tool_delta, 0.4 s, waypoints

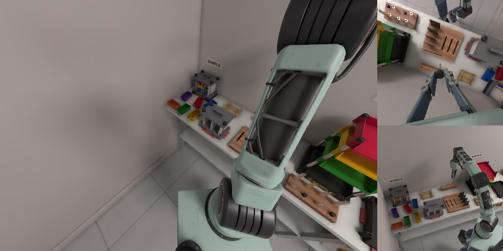R 445 357 462, 1 100 -1, -99 2 16, 23. Base. Camera 646, 0 78 63, 100 0 0

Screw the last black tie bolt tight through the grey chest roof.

R501562493500499404478 B500500500
